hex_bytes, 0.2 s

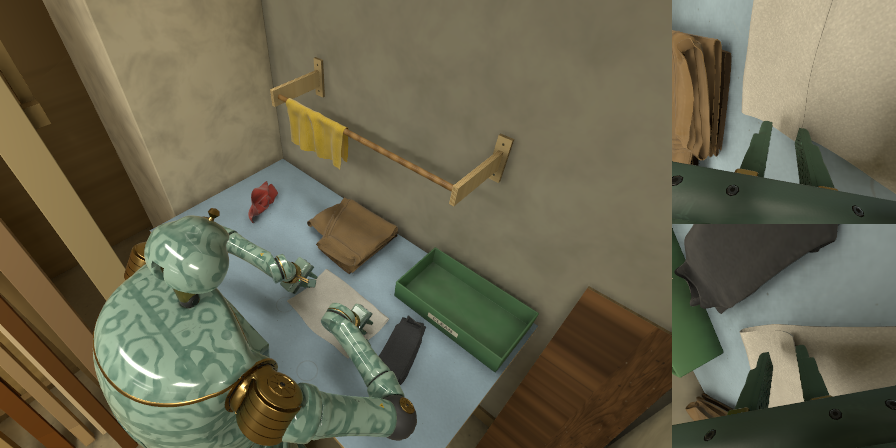R 67 1126 673, 41 83 38, -59 56 -58, 27. L -116 1126 858, 39 83 40, -60 56 -57, 27. Base. Camera 1158, -2 70 71, 100 2 0

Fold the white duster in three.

80186878079B8017FBBDA80986377979A803803BDB800800800
